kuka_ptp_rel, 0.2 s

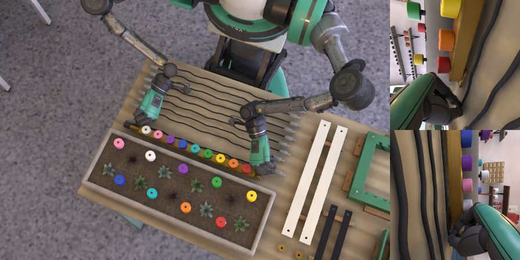R joints 97 58 -124 132 -5 -84 61, 489 -236 14, 47 -61 -64, 87 45 22, 0, tips 15 41 123, 17 53 125, 6 44 68, -10 41 61, -22 40 55. L joints -61 142 42 124 36 -92 84, 478 261 14, 7 70 -72, -100 1 -9, 0, tips 14 -36 126, 17 -52 126, 6 -44 69, -10 -40 62, -21 -39 56. Torso joints 207. Base. Camera 902 270 1413, -31 -20 -93, -40 92 -7

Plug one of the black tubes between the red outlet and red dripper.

L: PTP_REL {A1 0.31, A2 1.69, A3 -1.36, A4 0.98, A5 -0.87, A6 -0.91, A7 -2.24}
